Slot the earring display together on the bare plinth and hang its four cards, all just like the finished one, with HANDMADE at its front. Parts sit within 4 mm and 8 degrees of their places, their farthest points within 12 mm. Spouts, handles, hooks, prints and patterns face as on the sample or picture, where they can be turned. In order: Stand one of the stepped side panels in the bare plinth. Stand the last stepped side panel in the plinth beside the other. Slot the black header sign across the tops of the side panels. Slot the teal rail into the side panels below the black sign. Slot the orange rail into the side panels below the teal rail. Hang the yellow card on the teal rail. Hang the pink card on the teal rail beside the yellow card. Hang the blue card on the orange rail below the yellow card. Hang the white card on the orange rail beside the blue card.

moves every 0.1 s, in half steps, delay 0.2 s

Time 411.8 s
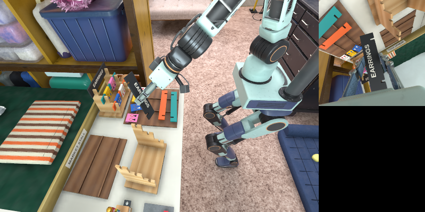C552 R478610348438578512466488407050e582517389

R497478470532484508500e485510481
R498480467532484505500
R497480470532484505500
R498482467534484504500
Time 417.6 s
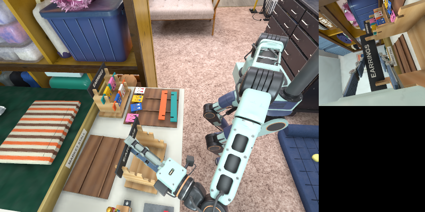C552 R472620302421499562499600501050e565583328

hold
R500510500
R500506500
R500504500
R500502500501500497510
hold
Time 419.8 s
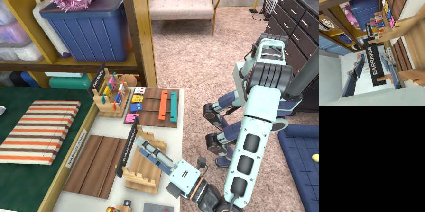C552 R481619300422501562501600499059e568578328

R534500509466502504500
R534502516463504504500
R532502522462506505500
R530504527462508505500
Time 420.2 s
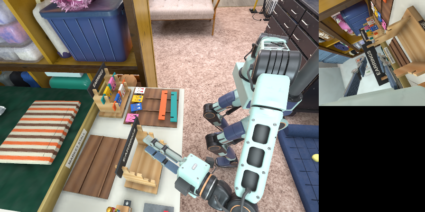C552 R488619302422514561497597475040e569567331

R527508529462508502500
R521508532462510502500
R519508535462510502500
R519510535463512504500e493452542
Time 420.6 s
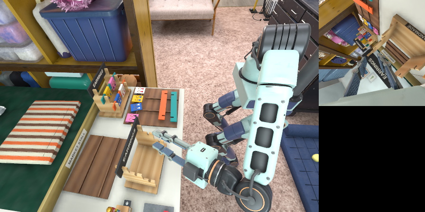C552 R494620308425529559492585449040e570555338

R517510536463514504500e491458543
R514512535464514501500
R513510536464514501500
R513510536466516500500
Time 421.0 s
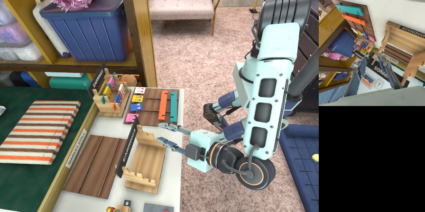C552 R498623316429543556485568428040e569544348

R513512536466518500500
R511512537466518500500
R509512538466520500500
R509510538469520501500
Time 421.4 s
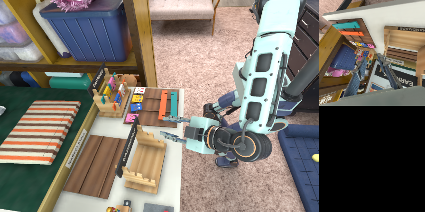C552 R501626325436558550473544414040e570536357

R508512536468520499500
R508512536468522499500
R509512538470524498500
R508512536471524497500
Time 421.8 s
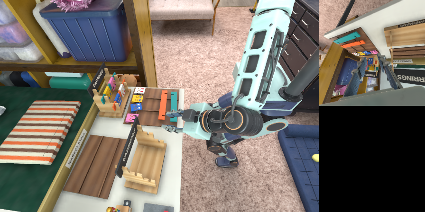C552 R502628334444570544458522412040e572529366

R506512537471524497500
R505514538471526497500
R506514537471526497500
R506512537472526494500
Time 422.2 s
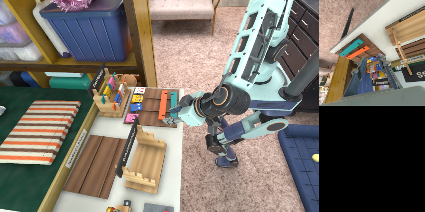C552 R504631341452579538444507417040e574524375

R505512538474526494500
R505514538474528494500
R506516537476530493500
R505514538477530494500
